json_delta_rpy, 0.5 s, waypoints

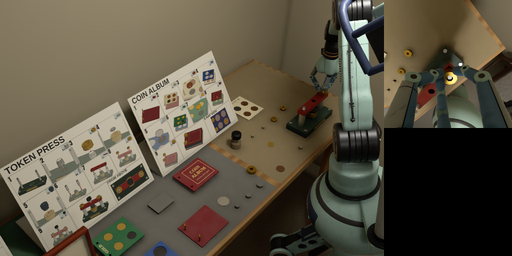R -18 -460 120, 1 -1 -100, -90 43 -1, 20, tips 0 -17 145, 19 8 146, -12 -11 139. Base. Camera 343 1015 1132, 8 -76 -65, -99 -10 0

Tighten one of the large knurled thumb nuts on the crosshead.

{"arm": {"position": {"x": -3.9, "y": 3.8, "z": -0.7}, "rotation": {"roll": 0.1, "pitch": 0.4, "yaw": 0.5}, "grip": 0.28, "thumb": {"thumb_x": 0.0, "thumb_y": -12.2, "thumb_z": 1.2}, "index": {"index_x": 6.7, "index_y": 7.0, "index_z": 0.8}, "middle": {"middle_x": -16.2, "middle_y": 18.3, "middle_z": 5.9}}, "base": {"forward": -0.1, "left": 0.4, "turn_left": 0.0}}
